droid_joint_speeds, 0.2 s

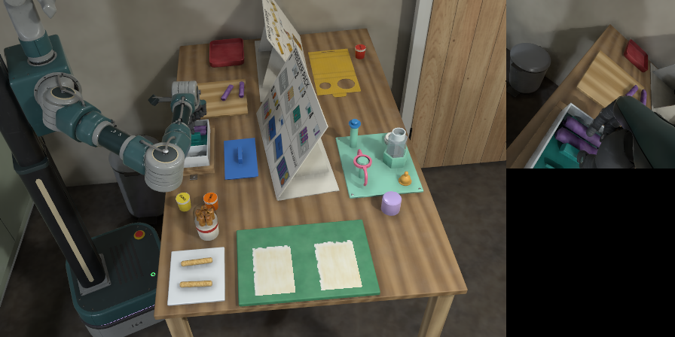R joints 71 57 -82 124 78 -57 -3, 414 -71 870, -3 -9 -100, 35 93 -10, 12, tips 15 28 124, 15 66 125, 7 44 71, -10 41 63, -21 39 56. Torso joints 653. Base. Camera 161 -1414 1995, 22 67 -71, 92 -39 -8

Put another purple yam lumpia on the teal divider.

[0.00, 0.00, 0.00, 0.00, 0.00, 0.00, 0.00, 0.88, 0.000, 0.000, 0.000, 0.000, 0.000, 0.000, -0.005, -0.002, 0.007, 0.000, -0.005, 0.006, 0.000, 0.000, 0.000, 0.000, 0.000, 0.000, 0.00]
